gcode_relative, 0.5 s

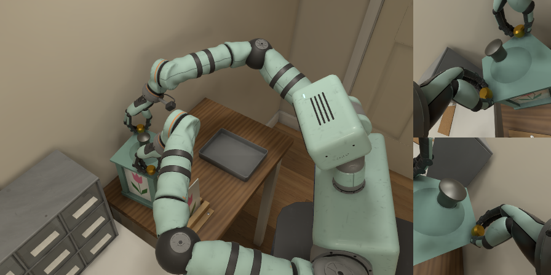R 663 -180 198, -1 0 -100, 91 41 -1, 24, tips 13 20 105, 20 57 106, 5 57 105. L 576 -34 199, -1 0 -100, -99 -15 1, 24, tips 13 -21 104, 21 -57 105, 5 -58 105. Base. Camera 282 552 990, 16 -67 -72, -97 -23 0

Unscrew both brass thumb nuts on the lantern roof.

T1 G91 G1 X-0.1 Y0.5 Z-0.7 A-0.3 B0.3 C-59.3 S34.1
T1 M100 (thumb) -0.1 -4.1 -0.1
T1 M100 (index) -0.1 3.8 -0.1
T1 M100 (middle) 0.0 4.8 -0.3
T2 G91 G1 X-0.5 Y1.7 Z0.3 A0.0 B-0.2 C-59.4 S34.1
T2 M100 (thumb) 0.4 4.9 0.1
T2 M100 (index) -1.0 -5.0 -0.1
T2 M100 (middle) 0.0 -4.5 0.1
